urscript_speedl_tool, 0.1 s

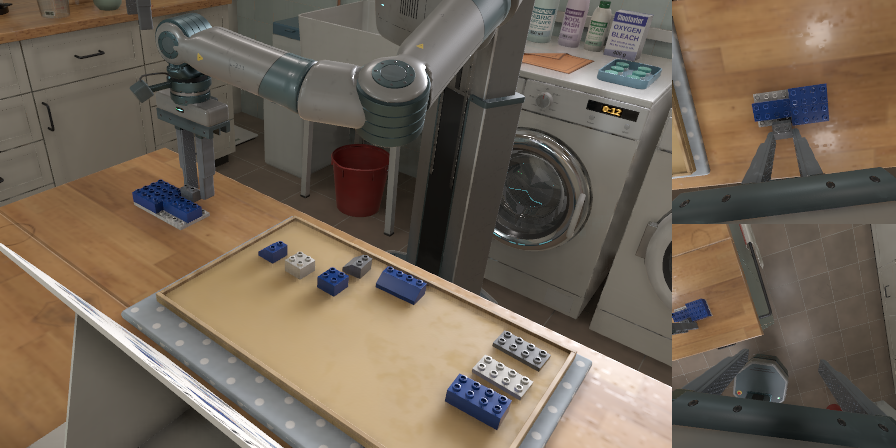R -386 276 1205, 0 100 0, -45 0 89, 128. L -222 498 898, 0 100 0, -80 0 60, 31. Base. Camera 1390, 2 53 85, 100 -4 0

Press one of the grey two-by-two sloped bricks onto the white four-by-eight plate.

speedl(in_tool([0.000, 0.000, 0.000, 0.00, 0.00, 0.00]), a=5) # right
rq_move(0) # right
speedl(in_tool([0.030, 0.014, 0.021, 0.00, 0.00, 0.00]), a=5) # left
rq_move(220) # left
set_base([0.000, 0.000, 0.00])
